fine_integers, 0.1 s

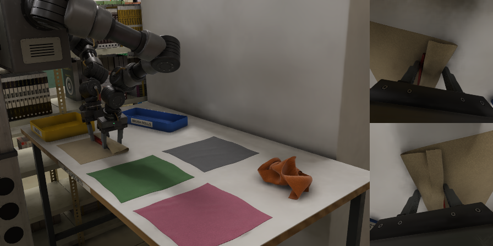R 308 -25 17, 0 24 -97, -100 0 0, 57. L 309 91 17, 0 -24 -97, 100 -1 0, 58. Base. Camera -282 -1322 514, 57 77 -29, 80 -60 -4
30845,-2462,1704,-20900,20904,2603,5712,30897,9073,1689,21045,20848,-2580,5765,0,0,0

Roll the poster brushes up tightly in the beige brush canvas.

30864,-2468,1704,-20888,20884,2579,5413,30860,9054,1671,20954,20934,-2569,5466,0,0,0
